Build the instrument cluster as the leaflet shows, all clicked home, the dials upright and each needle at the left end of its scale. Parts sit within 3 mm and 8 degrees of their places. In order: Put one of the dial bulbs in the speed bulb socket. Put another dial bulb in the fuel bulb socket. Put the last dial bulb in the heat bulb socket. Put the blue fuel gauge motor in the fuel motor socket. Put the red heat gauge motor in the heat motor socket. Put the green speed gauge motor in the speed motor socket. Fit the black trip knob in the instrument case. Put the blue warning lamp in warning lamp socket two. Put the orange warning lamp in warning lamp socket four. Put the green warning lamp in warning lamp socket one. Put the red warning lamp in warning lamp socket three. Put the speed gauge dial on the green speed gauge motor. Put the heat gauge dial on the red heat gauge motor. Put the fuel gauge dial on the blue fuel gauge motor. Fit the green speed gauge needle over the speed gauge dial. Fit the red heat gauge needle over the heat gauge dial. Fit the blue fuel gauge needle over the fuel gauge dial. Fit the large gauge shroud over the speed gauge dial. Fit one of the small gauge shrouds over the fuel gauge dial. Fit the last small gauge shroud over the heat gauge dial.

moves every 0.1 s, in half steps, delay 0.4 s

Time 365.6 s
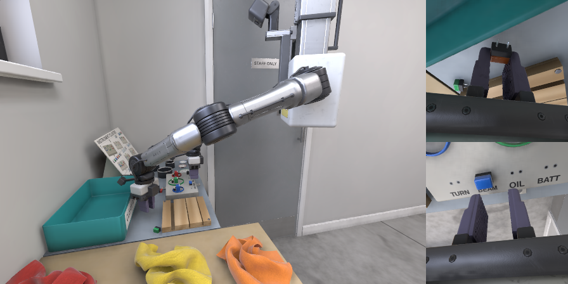C513 R476595476499600500477500597028e523529538 L437602416499600500546500589019e502519384

L500522510500566500500
L501536508500538500500
L501544504500516500500
L500538502
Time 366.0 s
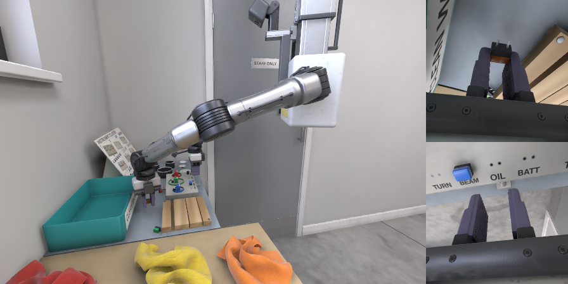C513 R477594480499600500477500597028e524528545 L436602419500600500594500535019e501517386

L500526500
L500512500500500500500
hold
hold
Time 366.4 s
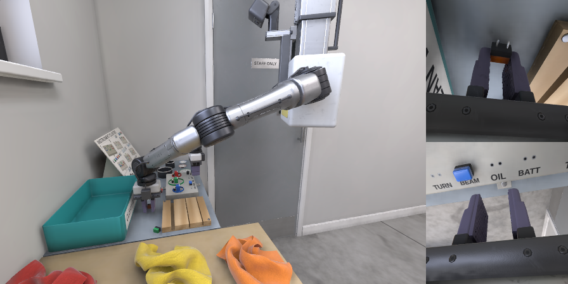C513 R477594480500600500477500597028e524529545 L437609421500600500598500518019e501521389

L500500500
L500500500500500500510
hold
hold
hold
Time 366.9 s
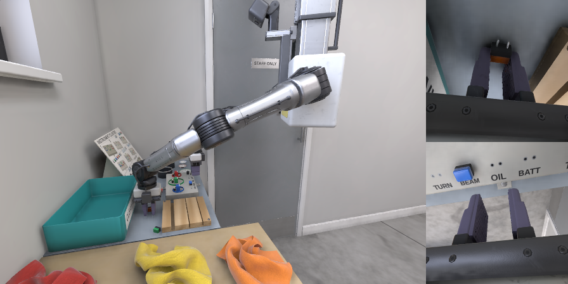C513 R477594480500600500477500597028e524529545 L437611421500600500598500518019e501524391

hold
hold
L500498500
L500494500
L500484500
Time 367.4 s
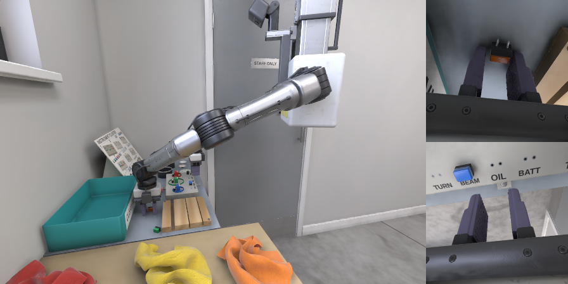C513 R477594480500600500477500597028e524529545 L437611421500600500598500518029e501524391

L499468504
L498454512
L495452521e491468495
L494460527
L497480523
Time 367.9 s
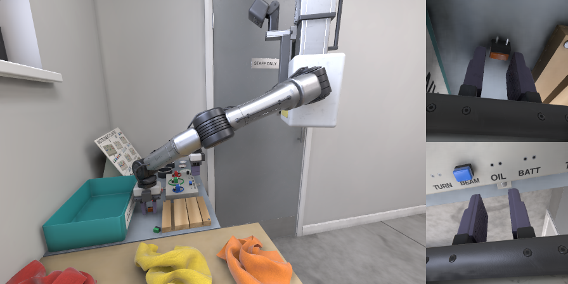C513 R477594480500600500477500597028e524529545 L437609421500600500598500518029e501523391

L500496512
L501504504
R500500500
hold
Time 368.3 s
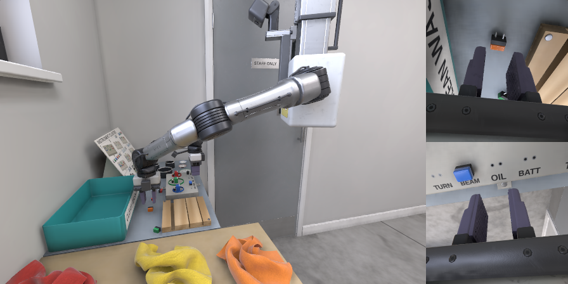C513 R477594480500600500478500597028e524528545 L436600425500600500598500518029e499517389

hold
L499512508502502500500
L496528517
L497542521
L497546519
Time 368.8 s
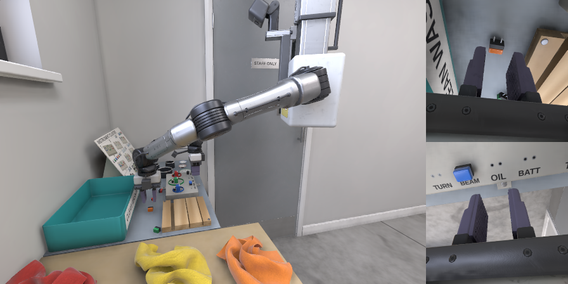C513 R477594480500600500477500597028e524528545 L436600426500600500598500518029e499517390

L498538510
L499524504500500502471
L500510500
hold
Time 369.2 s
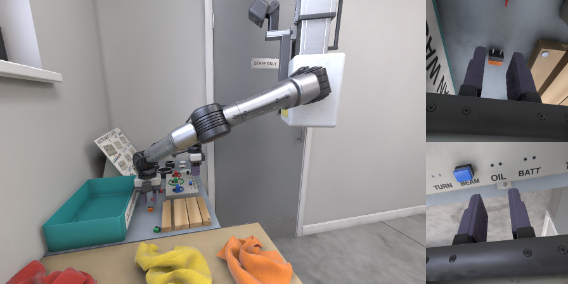C513 R477594480500600500477500597028e524528545 L435605429500600501599500517029e499521395

hold
hold
hold
hold
